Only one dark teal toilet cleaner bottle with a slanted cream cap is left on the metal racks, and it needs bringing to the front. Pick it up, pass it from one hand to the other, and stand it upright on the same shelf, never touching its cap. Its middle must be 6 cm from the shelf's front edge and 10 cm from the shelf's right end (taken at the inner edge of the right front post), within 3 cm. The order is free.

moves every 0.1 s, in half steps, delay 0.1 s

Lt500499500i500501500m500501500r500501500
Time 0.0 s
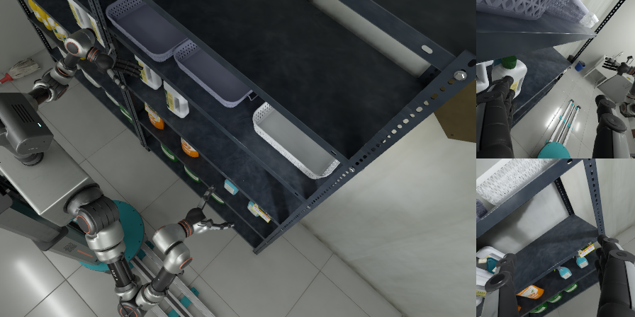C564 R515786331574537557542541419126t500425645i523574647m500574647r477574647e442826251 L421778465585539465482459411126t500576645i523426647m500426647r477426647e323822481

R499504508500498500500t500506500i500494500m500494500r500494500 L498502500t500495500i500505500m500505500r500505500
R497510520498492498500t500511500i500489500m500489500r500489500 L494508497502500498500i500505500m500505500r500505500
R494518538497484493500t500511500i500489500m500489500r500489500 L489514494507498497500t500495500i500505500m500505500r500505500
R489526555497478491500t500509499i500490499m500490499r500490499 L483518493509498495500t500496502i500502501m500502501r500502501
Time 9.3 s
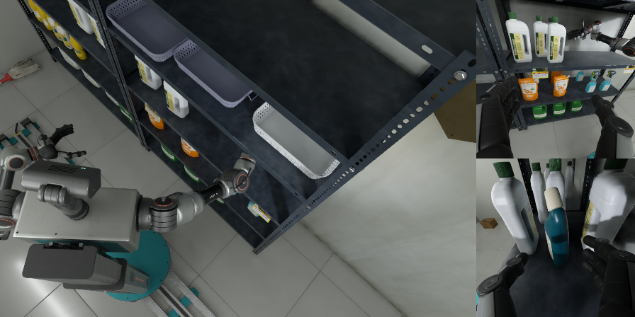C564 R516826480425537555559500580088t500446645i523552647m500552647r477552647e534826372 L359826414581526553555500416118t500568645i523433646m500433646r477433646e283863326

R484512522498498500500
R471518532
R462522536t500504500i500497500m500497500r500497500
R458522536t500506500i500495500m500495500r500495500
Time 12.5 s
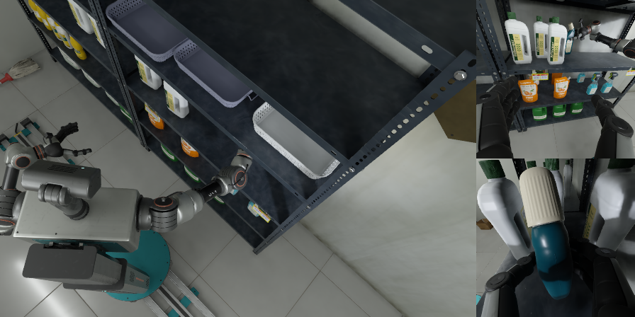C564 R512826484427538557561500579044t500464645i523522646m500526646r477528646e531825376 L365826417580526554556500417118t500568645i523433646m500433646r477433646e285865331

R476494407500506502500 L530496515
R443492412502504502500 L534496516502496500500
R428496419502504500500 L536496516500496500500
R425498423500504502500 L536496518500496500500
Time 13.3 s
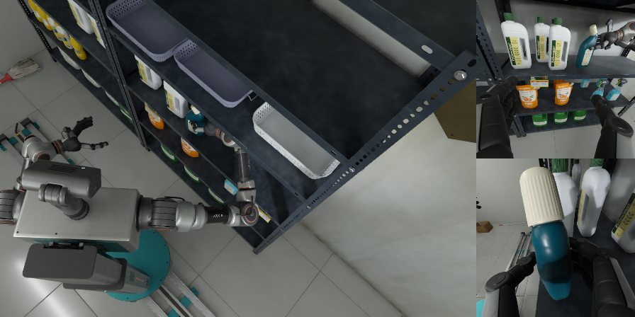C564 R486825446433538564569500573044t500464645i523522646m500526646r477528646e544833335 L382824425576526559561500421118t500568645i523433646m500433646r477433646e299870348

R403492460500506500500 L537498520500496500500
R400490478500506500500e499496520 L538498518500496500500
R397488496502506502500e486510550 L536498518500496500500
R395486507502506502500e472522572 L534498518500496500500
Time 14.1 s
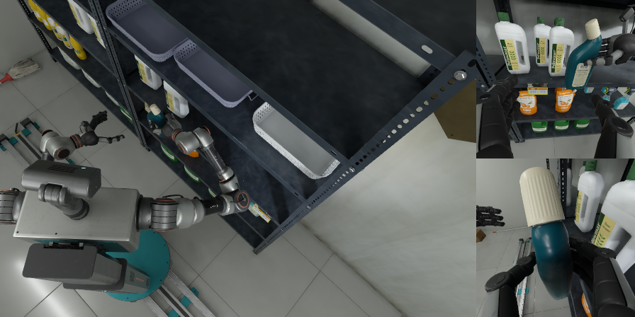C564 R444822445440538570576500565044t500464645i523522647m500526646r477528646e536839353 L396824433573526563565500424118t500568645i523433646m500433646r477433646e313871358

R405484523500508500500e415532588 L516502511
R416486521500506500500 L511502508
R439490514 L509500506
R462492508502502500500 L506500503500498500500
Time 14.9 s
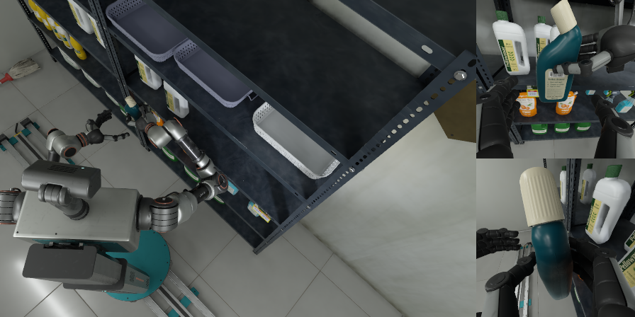C564 R420819450444538574580500561044t500464645i523522647m500526646r477528646e512847376 L400824436572526564566500425118t500568645i523433646m500433646r477433646e318872360

L507502507
L516506515
L526510525
L533512532t500497500i500503500m500503500r500503500
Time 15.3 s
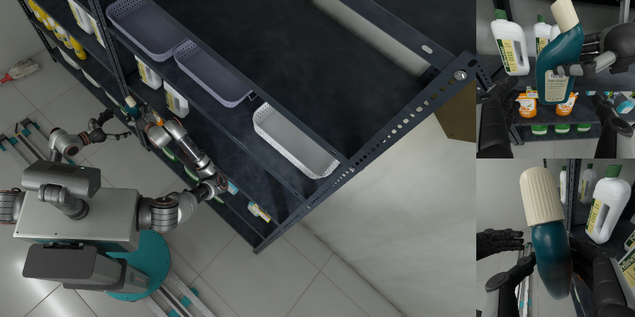C564 R420819450444538574580500561044t500464645i523522647m500526646r477528646e512847376 L403825438572526564566500425118t500568645i523433646m500433646r477433646e320872361

L537514534t500495500i500506500m500506500r500506500e532498515
L537514534t500495500e532498513
L537514532i500505500m500505500r500505500e528496515
L533514532t500498500i500505500m500505500r500505500e524496516
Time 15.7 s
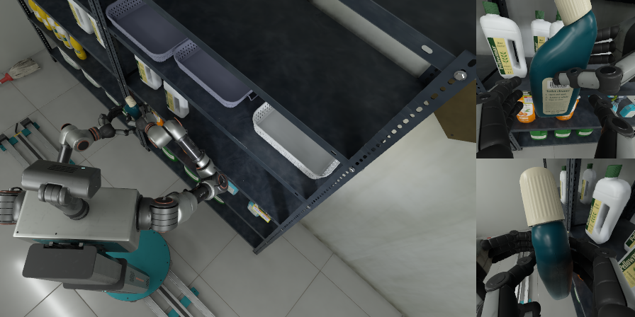C564 R420819450444538574580500561044t500464645i523522647m500526646r477528646e512847376 L412829447572526564566500425107t500564645i523439646m500439646r477439646e327871365

L526510525t500498500i500505500m500505500r500505500e520496513
L518506517t500497500i500505500m500505500r500505500e513498508
Lt500496500i500506500m500506500r500506500e508498503
L502500500t500496500i500506500m500506500r500506500
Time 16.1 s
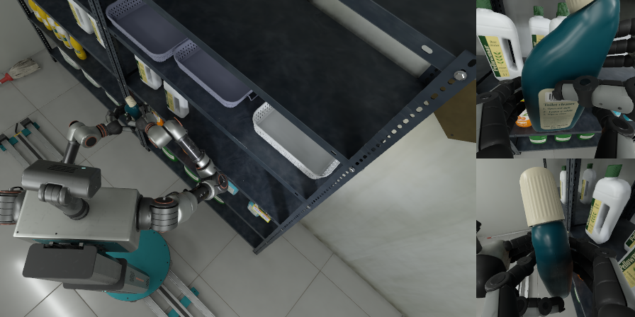C564 R420819450444538574580500561044t500464645i523522647m500526646r477528646e512847376 L416831451572526564566500425098t500561645i523445646m500445646r477445646e331870368

Lt500496499i500506500m500506500r500506500
Lt500496499i500506500m500506500r500506500
Lt500496499i500506500m500501500r500501500
Lt500496501i500503501m500503501r500503501
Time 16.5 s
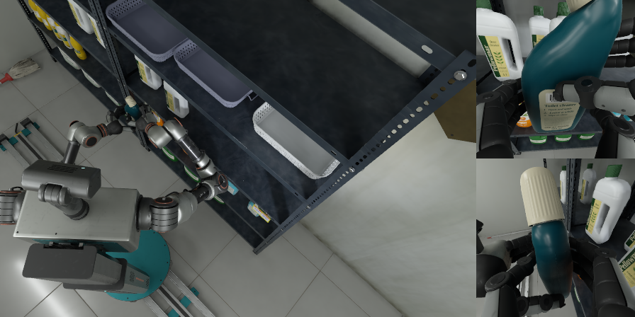C564 R420819450444538574580500561044t500464645i523522647m500526646r477528646e512847376 L416831451572526564566500425091t500558645i523450646m500449646r477449646e331870368

Lt500483501i500508500m500509500r500509500
Lt500470499i500514500m500516500r500516500
Lt500467497i500517499m500519499r500518499
Lt500465497i500520499m500521499r500521499
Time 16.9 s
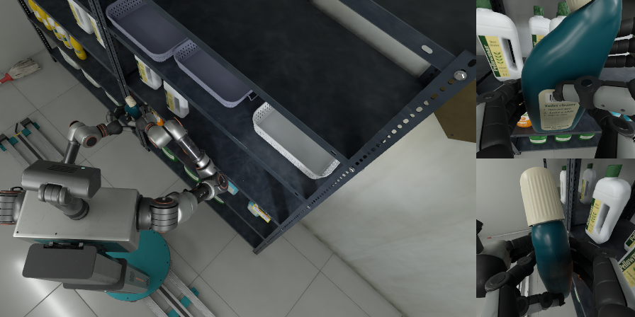C564 R420819450444538574580500561044t500464645i523522647m500526646r477528646e512847376 L416831451572526564566500425088t500555645i523451647m500450646r477450647e331870368

hold
hold
hold
R500500500t500523494i500486496m500488497r500489498
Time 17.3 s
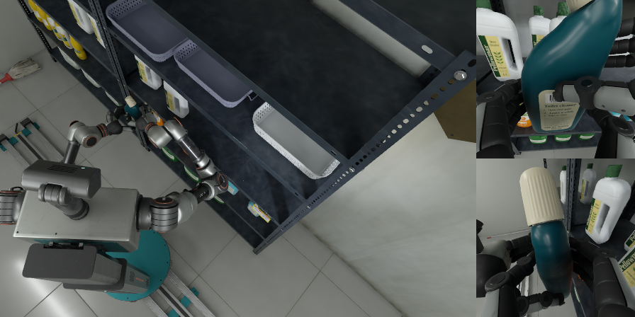C564 R420819450444538574580500561045t500464645i523522647m500526646r477528646e512847376 L416831451572526564566500425087t500555645i523452647m500450647r477451647e331870368

Rt500508499i500495499m500496500r500496500
Rt500499500i500501500m500501500r500501500
Rt500499500i500501500
Rt500499500i500502500m500502500r500502500
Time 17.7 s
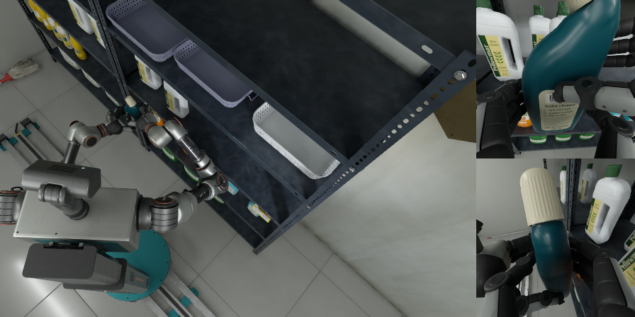C564 R421819450444537574580500561049t500461645i523524647m500528647r477530646e513847376 L416831451572526564566500425085t500554645i523453647m500451647r477451647e331870367

Rt500499500i500502500m500502500r500502500
Rt500495500i500507500m500507500r500507500
Rt500494500i500512500m500510500r500507500
Rt500495500i500512500m500508500
Rt500499500i500508499
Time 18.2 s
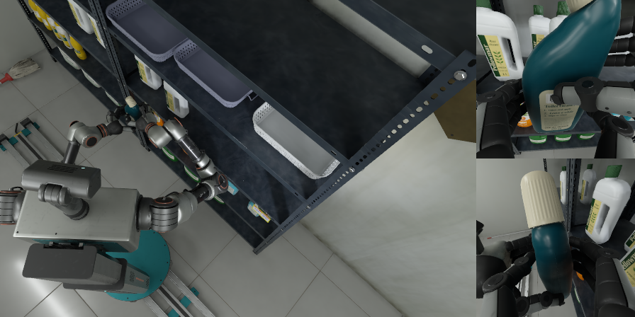C564 R420819450444537574580500561060t500457645i523532647m500535647r477536647e513847376 L416831451572526564566500425085t500554645i523453647m500451647r477452647e331870367

R502498498t500499500i500506499m500504500r500504500
R510496489t500494500i500510500m500509500r500509500
R522492477t500488500i500514500m500514500r500514500
R538486464t500490500i500512500
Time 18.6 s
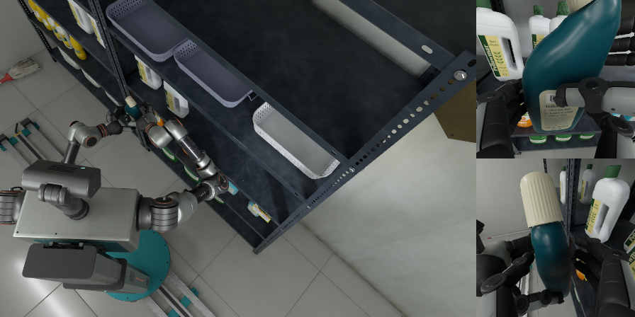C564 R421819450444537574580500561067t500455645i523540647m500540647r477540647e514846375 L416831451572526564566500425085t500554645i523453647m500451647r477452647e331870367

R550482453t500494500
R556488444
R556500440502498502500e563490423 L498498498500502500500
R546528439505494507500 L489498490
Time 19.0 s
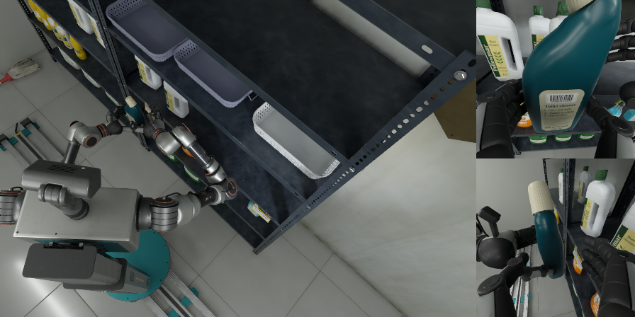C564 R432816440444537574580500560087t500446645i523551647m500551647r477551647e525843366 L416831451572526564566500425085t500554645i523453647m500451647r477452647e331870367

R536556441511492510500 L479500478502504500500
R525566447511492510500 L468502462500510500500
R518562454511492508500 L455502452500512500500
R511548469507494505500 L444504444500514500500e433504463
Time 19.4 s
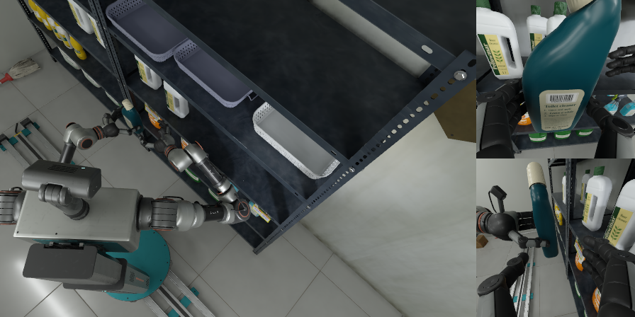C564 R440826427438529573576501564087t500446645i523552647m500551647r477551647e537842339 L412832446575526561563500422085t500554645i523453647m500451647r477452647e324871365

R507532481503496505500 L439506438500516500500e426502454
R504516490502498502500 L445506440500516500500
L453504450500514498500
L465502464500510498500
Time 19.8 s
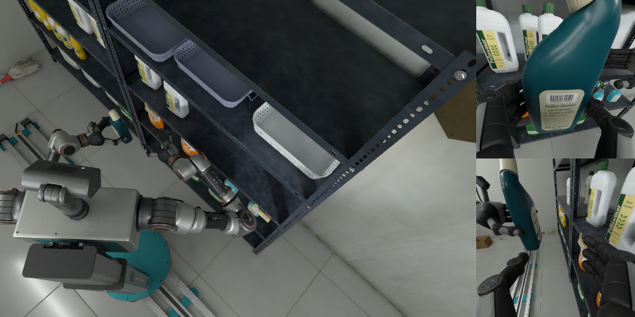C564 R442833422435524572574501567087t500446645i523552647m500551647r477551647e542838328 L399833432582526551553501415085t500554645i523453647m500451647r477452647e305870354

L479500476500506500500
L490498488
hold
hold
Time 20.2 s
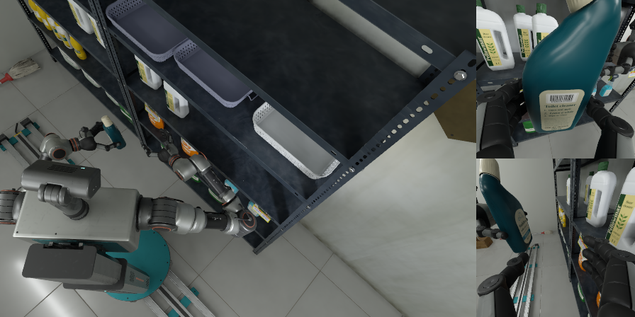C564 R442833422435524572574501567087t500446645i523552647m500551647r477551647e542838328 L395833428584526548550500413085t500554645i523453647m500451647r477452647e301870351

hold
B497497496
B492491489
B486483481
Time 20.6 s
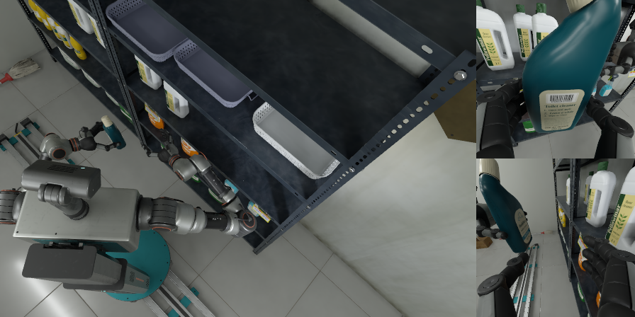C564 R443833421436525572575501566087t500446645i523552647m500551647r477551647e544838324 L396834427584526547549500413085t500554645i523453647m500451647r477452647e303870351

B480476473
B474470466
B471464460
B469458455
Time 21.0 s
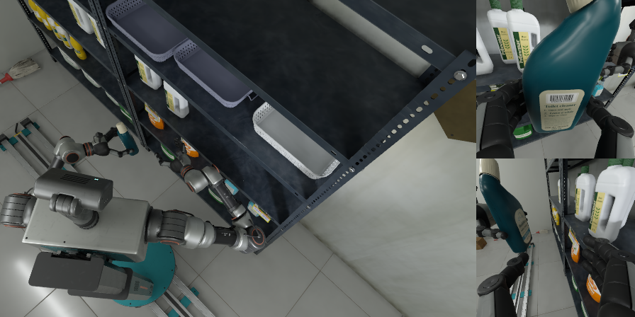C564 R461833409441525577580501561087t500446645i523552647m500551647r477551647e553838307 L414834419588526541542500409085t500554645i523453647m500451647r477452647e315870350

L502498498 B468454450
B468449446
B468446443
B469443442
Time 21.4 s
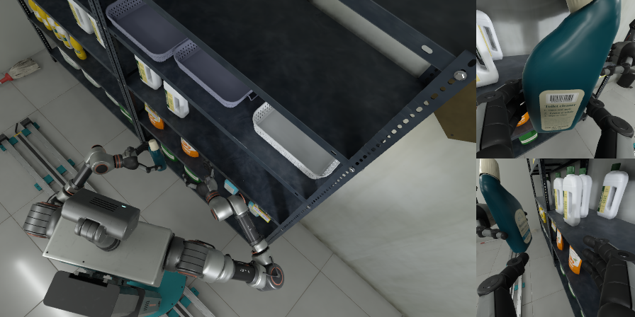C564 R500833379456525586589501546087t500446645i523552647m500551647r477551647e575838256 L456834396593526525526500403085t500554645i523453647m500451647r477452647e350870346

B473442441
B476443441
B480445443
B484447446
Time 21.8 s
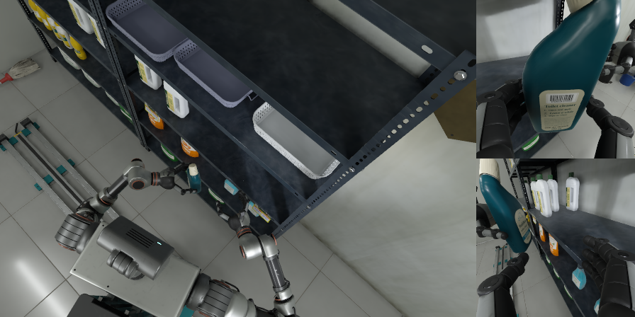C564 R538833344472524593596501529087t500446645i523552647m500551647r477551647e589838211 L498834370596526508508500400085t500554645i523453647m500451647r477452647e384870340

B487451450
B490457454
B493463459
B496468466
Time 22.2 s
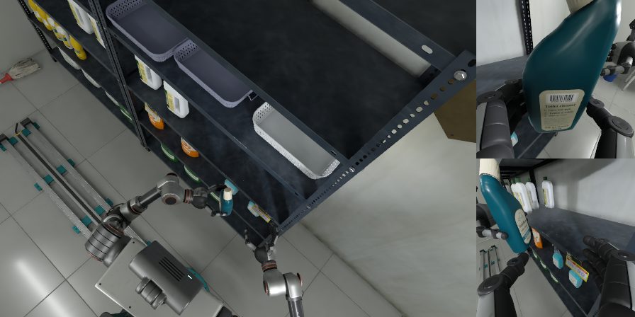C564 R565833315486524596599501514087t500446645i523552647m500551647r477551647e596838178 L530834346596526493493500400085t500554645i523453647m500451647r477452647e412870335

B497475473
B498482480
B499489487
hold
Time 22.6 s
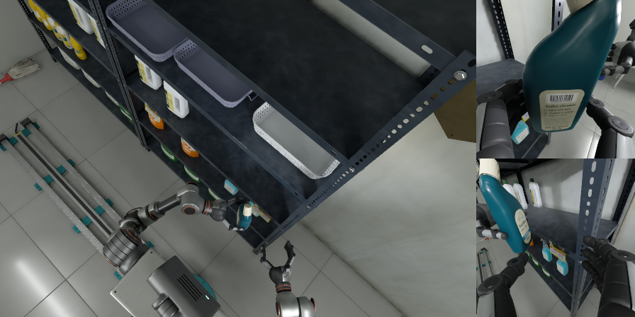C564 R577833301493524597600501507087t500446645i523552647m500551647r477551647e597838165 L544834335596526486485500401085t500554645i523453647m500451647r477452647e423870333

hold
hold
hold
hold
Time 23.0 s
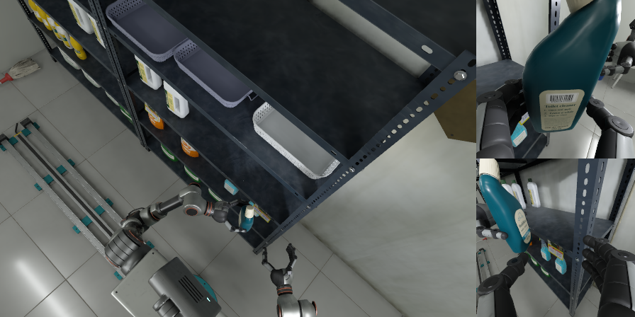C564 R578833300494525597600501506087t500446645i523552647m500551647r477551647e597838164 L545834334595526485485500401085t500554645i523453647m500451647r477452647e424870333

L511500506500496500500
L524502516500494500500
L542502527500490500500
L557502536500484500500
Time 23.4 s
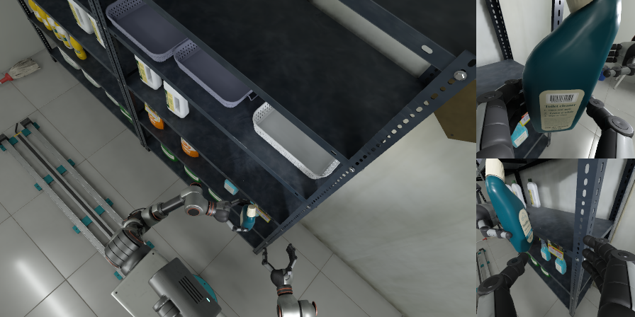C564 R578833299494524597600501506087t500446645i523552647m500551647r477551647e597838164 L548834335596526487487500401085t500554645i523453647m500451647r477452647e426870333

L568504541500480500500e568506491
L576504547500478500500e577504488
L579504549500478500500e579498490
L579504551500478500500e579494490
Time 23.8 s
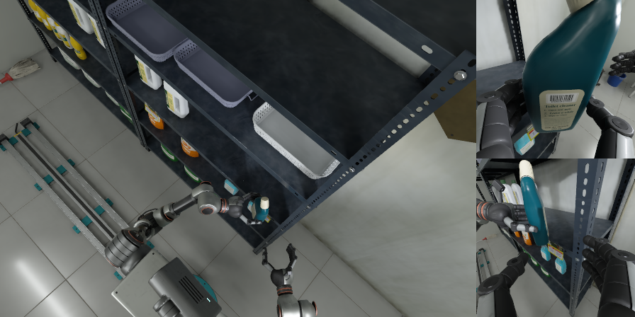C564 R578833299494525597600501506087t500446645i523552647m500551647r477551647e597838164 L565836346596526503503500400085t500554645i523453647m500451647r477452647e445870331

L575506549500478500500e575492488
L568510541500480502500e565492484
L548522530500486500500e541496484
L528532517500492500500
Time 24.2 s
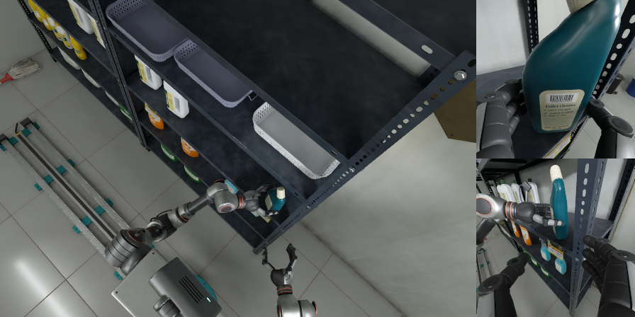C564 R578833299494525597600501506087t500446645i523552647m500551647r477551647e597838164 L581838357595527516517500401085t500554645i523453647m500451647r477452647e458869329

L509532508500494500500
L500522502
L498512500
hold
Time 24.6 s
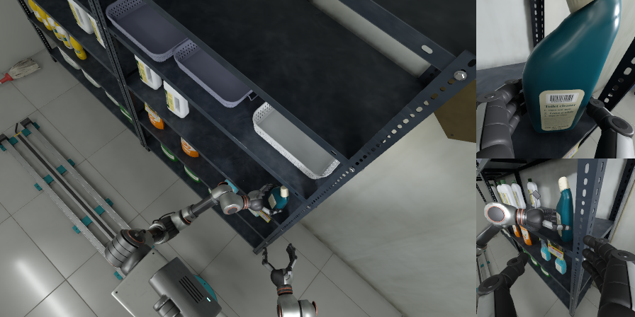C564 R578833300494525597600501506087t500446645i523552647m500551647r477551647e597838164 L583845358594527519520500402085t500554645i523453647m500451647r477452647e458870327

hold
hold
hold
L500500500t500474498i500513499m500514499r500514499
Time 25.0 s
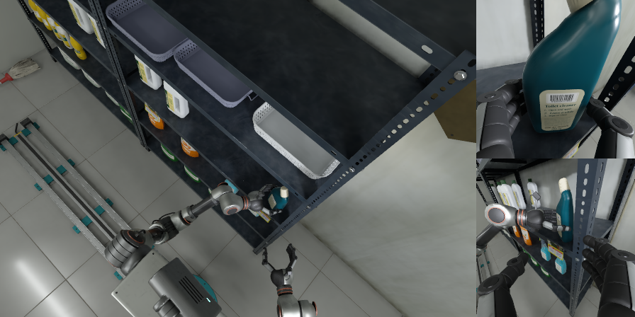C564 R578833299494524597600501506087t500446645i523552647m500551647r477551647e597838164 L583845358594527520520500402085t500554645i523453647m500451647r477452647e458870327

Lt500491500i500505500m500505500r500505500
Lt500501500i500499500m500499500r500499500
Lt500501500i500499500m500499500r500499500
Lt500501500i500498500m500498500r500498500
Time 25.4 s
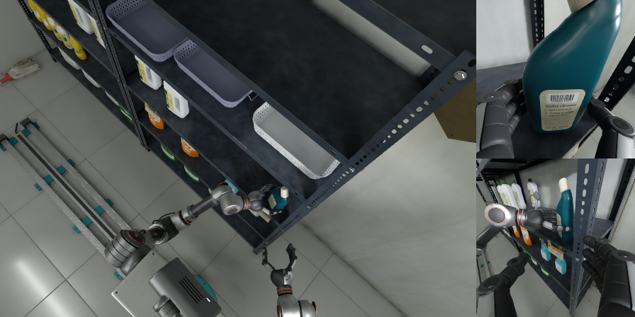C564 R578833299494524597600501506087t500446645i523552647m500551647r477551647e597838164 L583845358594527520520500402088t500557645i523452647m500451647r477451647e458870327

Li500498500m500498500r500498500
Lt500503500i500493500m500494500r500494500
Lt500503500i500491500m500493500r500493500
Li500493500m500495500
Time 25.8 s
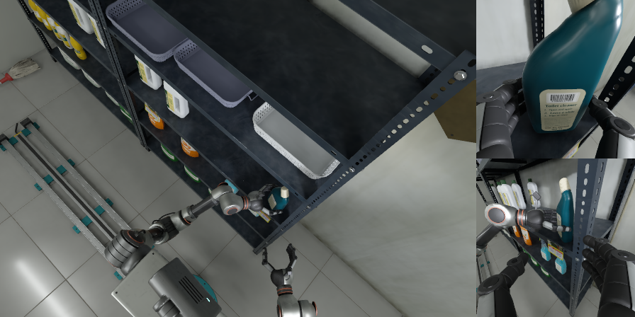C564 R578833299494524597600501506087t500446645i523552647m500551647r477551647e597838164 L583845358594527520520500402095t500559645i523447647m500446647r477447647e458870327

Lt500500501i500497500
Lr500499500
Lt500499500
L498500500t500501500i500498500m500498500r500498500
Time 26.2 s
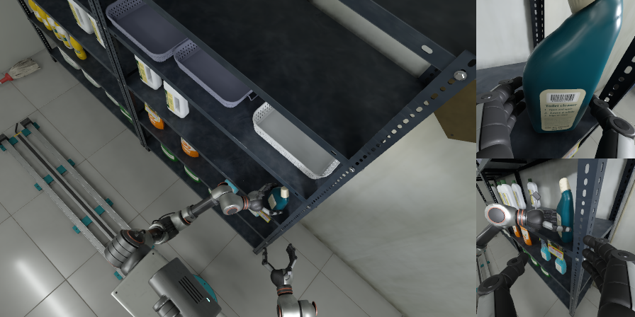C564 R578833299494524597600501506087t500446645i523552647m500551647r477551647e597838164 L583845358594527520520500402100t500560645i523442647m500443647r477443647e458870327

L488498498t500507500i500493500m500492500r500492500
L476494496t500508500i500492500m500491500r500492500
L459488491
L445484487
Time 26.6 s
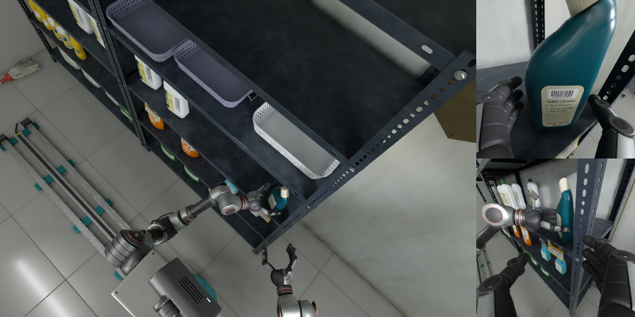C564 R578833299494524597600501506087t500446645i523552647m500551647r477551647e597838164 L580844358594527520520500402110t500565645i523437647m500437647r477437647e456870327

L437482486e455510493
L431480487e451510492
L428478484e446508495
L426478484e444506497
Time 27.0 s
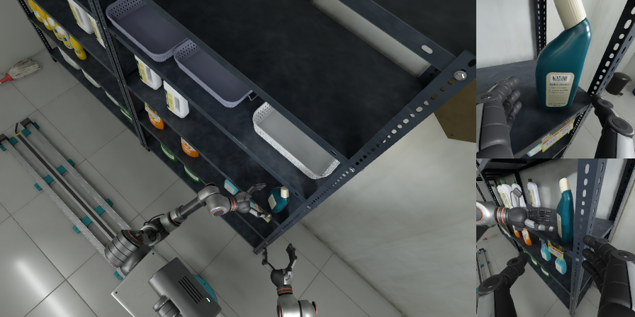C564 R578833299494524597600501506087t500446645i523552647m500551647r477551647e597838164 L565840355594527520521500402116t500568645i523434647m500434647r477435647e442873325

L431480487e448504498
L441484488e454502499
L459488491e466500499
L475492494e478500500
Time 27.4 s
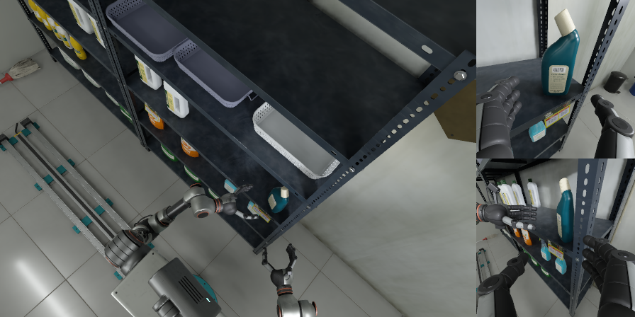C564 R578833299494524597600501506087t500446645i523552647m500551647r477551647e597838164 L550836352594527520521500402116t500568645i523434647m500434647r477435647e432874324

L488496496e490500500
L496498499e498500500
hold
hold
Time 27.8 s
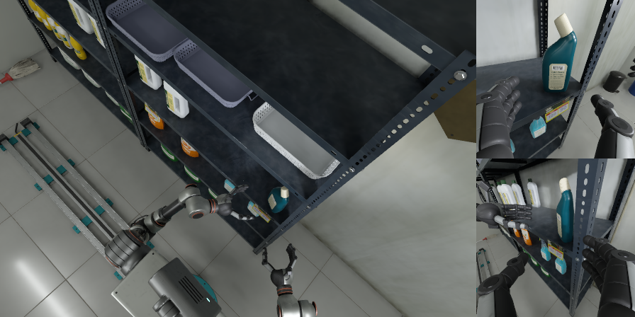C564 R578833299494524597600501506087t500446645i523552647m500551647r477551647e597838164 L548835351594527520520500402116t500568645i523434647m500434647r477435647e431874324

hold
hold
L500500502
hold
L500500502
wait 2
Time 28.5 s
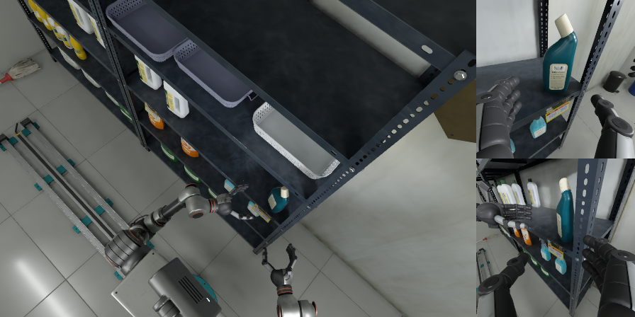C564 R578833299494524597600501506087t500446645i523552647m500551647r477551647e597838164 L548835351594527520520500402116t500568645i523434647m500434647r477435647e431873325

hold
hold
hold
hold
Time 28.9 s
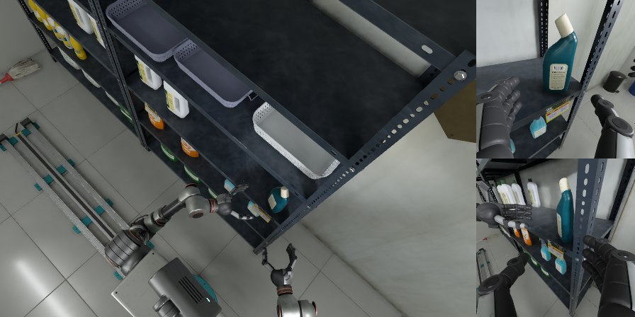C564 R578833299494524597600501506087t500446645i523552647m500551647r477551647e597838164 L548835351594527520520500402116t500568645i523434647m500434647r477435647e431873325

hold
hold
hold
hold
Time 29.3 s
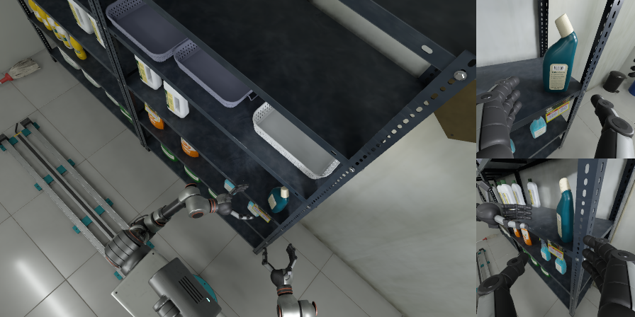C564 R578833299494524597600501506087t500446645i523552647m500551647r477551647e597838164 L548835351594527520520500402116t500568645i523434647m500434647r477435647e431873325

done
